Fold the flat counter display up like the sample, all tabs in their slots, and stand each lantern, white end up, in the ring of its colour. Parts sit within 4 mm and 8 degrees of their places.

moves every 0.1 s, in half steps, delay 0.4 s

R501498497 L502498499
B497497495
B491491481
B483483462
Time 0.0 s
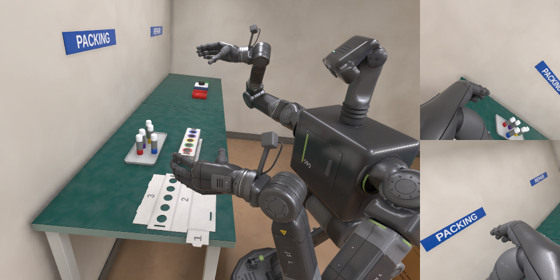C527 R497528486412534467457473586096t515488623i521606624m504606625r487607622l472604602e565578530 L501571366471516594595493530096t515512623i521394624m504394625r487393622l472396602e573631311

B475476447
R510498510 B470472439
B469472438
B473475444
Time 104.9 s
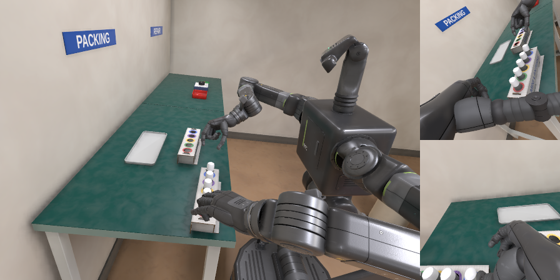C527 R512603436478573436406502534030t515516624i515577626m506544574r490541567l479539560e555569537 L518599337485597519561524425077t616509552i523419605m504416612r487421606l468397603e612559288

hold
hold
R499512494t500503500i500497500e492500490
R496524484t500505500i500494500
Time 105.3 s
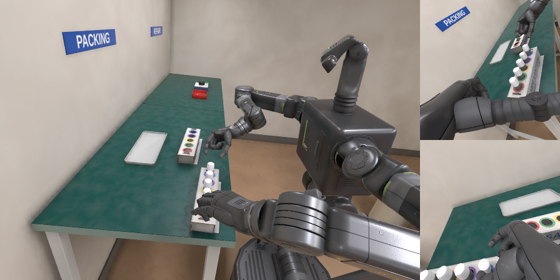C527 R515608430471562427409505541030t515516624i515577626m506544574r490541567l479539560e552579533 L518599337485597519561524425077t616509552i523419605m504416612r487421606l468397603e612559288

R494530481
R494532485t500504500i500494500
R497534490t500504500i500494500
R498536497i500494500
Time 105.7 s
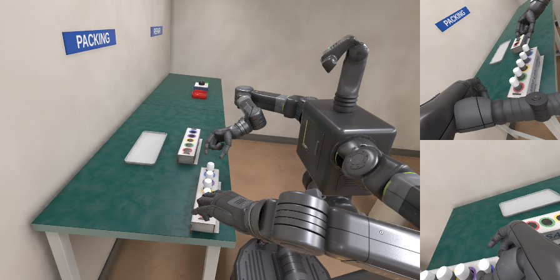C527 R515608430470562427409505541029t515517624i515577626m506544574r490541567l479539560e551579533 L518599337485597519561524425077t616509552i523419605m504416612r487421606l468397603e612559288

R500522500t500504500i500494500
Rt500504500i500494500
R503500501t499504500i500493500
Rt500503499i501495498r500500499
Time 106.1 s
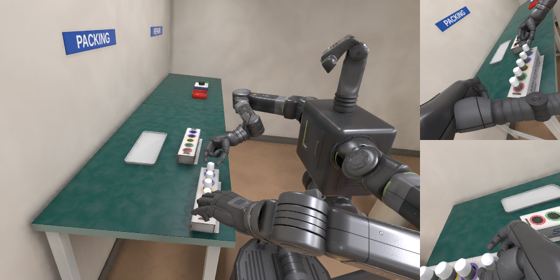C527 R513615426471562427409505541020t515522624i515569626m506544574r490541567l479539560e549583529 L518599337485597519561524425077t616509552i523419605m504416612r487421606l468397603e612559288

Rt501509497i502489496m500500498r500500497l500500498
R501498502502500499500t501516495i502484494m500500497
R501494497512500498500t501518495i502484494m500500497r500500497l501500497e483478482
R500492491522500495500m500500497r500500497
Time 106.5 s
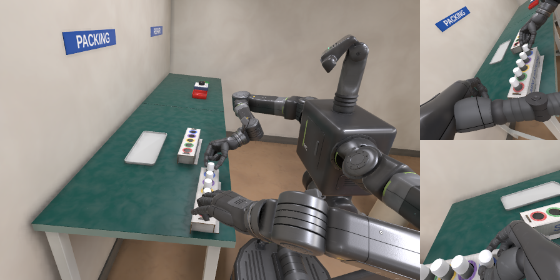C527 R513618426470562427409504541014t515525625i515564626m506544574r490541567l479539560e549586529 L518599337485597519561524425077t616509552i523419605m504416612r487421606l468397603e612559288

R499494489528500493500m500500497r500500497l501501497
R499498489527500494500t502517496m500500497r500500497
R502498495519500496500m500500497r500500497l500500498
Rm500500497l500500498
